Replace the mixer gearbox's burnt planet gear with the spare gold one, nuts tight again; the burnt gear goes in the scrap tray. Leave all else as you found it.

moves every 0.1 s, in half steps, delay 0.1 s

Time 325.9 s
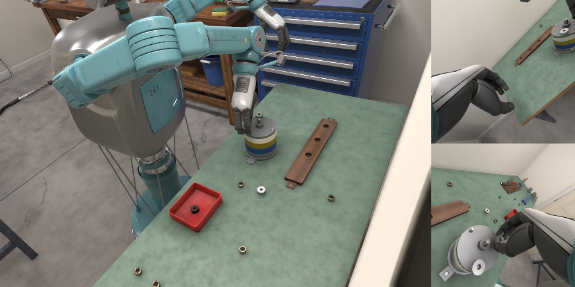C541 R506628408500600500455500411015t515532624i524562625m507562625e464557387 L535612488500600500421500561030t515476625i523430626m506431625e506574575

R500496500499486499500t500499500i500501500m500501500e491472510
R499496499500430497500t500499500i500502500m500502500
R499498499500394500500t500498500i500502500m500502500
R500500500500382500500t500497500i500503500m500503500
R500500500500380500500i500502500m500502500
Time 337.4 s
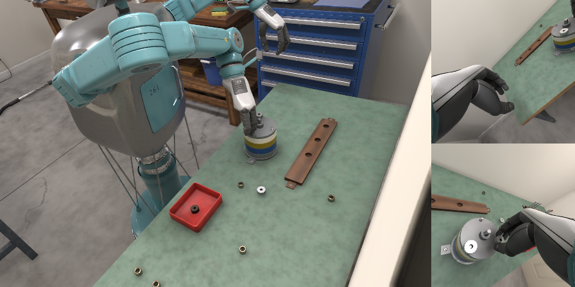C541 R506628408500600501505501400015t514532624i524561626m507563625e459553381 L535612488500600500420500561030t515476625i523430626m506431625e506574575

R499500499499610501500t502510497i499495498m499496498
R499498499499570501500t501503499i500498499m500498499
R499498501500518500500t500499500i500501500m500501500
R497496500501456499500t500499500m500502500
R497498500501408499500t500499500i499502500m500502500e473466476
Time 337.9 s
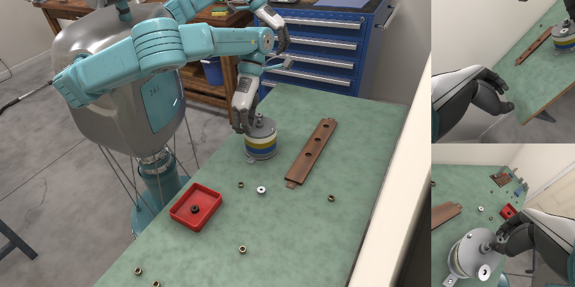C541 R506628408500600500449500414018t514531624i525562626m507564625e466558389 L535612487500600500421500561030t515476625i523430626m506431625e506574575

R500498500499386499500t500498500i500502500m500503500
R500500500499382499500t500496500i500506500m500504500
R500500500500380500500i500504500m500502500
R499500499501382501500t501505500i500495500m500497501e438488426
R499500499500382500500
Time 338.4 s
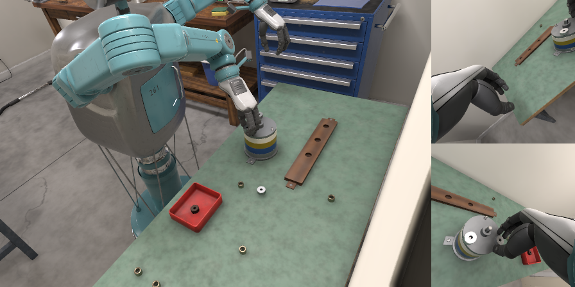C541 R506628408500600500549500413026t514527625i524568626m507567625e456551378 L535612488500600500421500561030t515476625i523430626m506431625e506574575

R497502500500390500500t501506500i500493500m500495500
R499502499500430500500t500500499m500494499e450512448
R501502499500474500500t500503499i499496499m500498499
R500502500500496500500t500508498i498493498m500497499
Rt501514496i498492497m500496498
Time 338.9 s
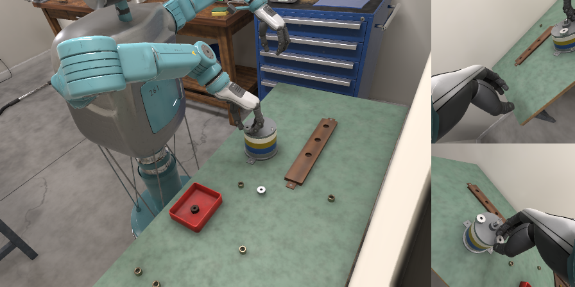C541 R506628408500600499591500459016t515531624i524561626m507562625e443552363 L535612488500600500420500561030t515476625i523430626m506431625e506574575

Rt501511497i499493498m500497499
R500500500501526501500
R501500501501572501500e550488552
R501502501500606500500
R501500501499618499500e571498582
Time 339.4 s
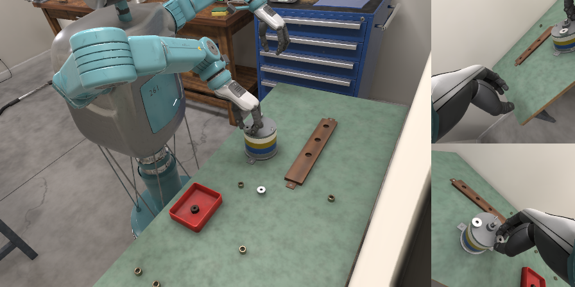C541 R506628408500600500572501431015t514532624i525561626m507563626e447551368 L535612487500600500421500561030t515476625i523430626m506431625e506574575

R500500500500620500500t502511497m499495498
R500500500500618500500t503512497i498493498e553518566
R500500500499618501500t503514496i498492497m500494497
R500500500499618501500m500495498
R500500500500592500500t501507498i499496499m500497499
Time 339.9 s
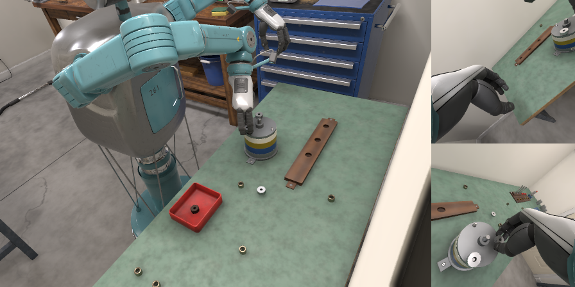C541 R506628408500600500473500404014t514532624i524561626m506562625e463555386 L535612488500600500420500561030t515476625i523430626m506431625e506574575

R500498500500546500500t499500500i500500501m499500500
R500496500500486500500t500499500i500501500m500501500e494488500
R500498500500428500500t500499500i500501500m500502500
R499498499501394499500t500498500i500502499m500503500
R497500500501382499500t500497500i500503500m500503500e457468452
